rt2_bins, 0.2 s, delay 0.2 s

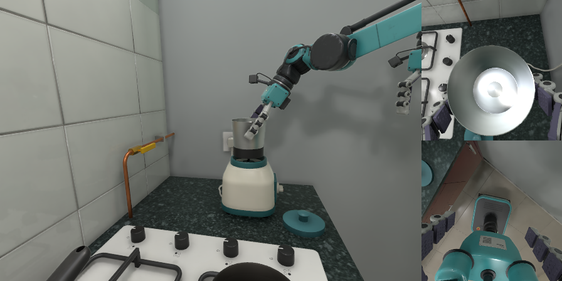R 424 80 300, 0 0 -100, 0 -100 0, 116. L 588 512 247, 15 55 -82, 97 -26 0, 99. Camera -31 744 361, 96 -18 -20, -19 -98 -3

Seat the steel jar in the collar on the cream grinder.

0 128 128 128 128 128 128 0 128 128 123 128 128 128 59
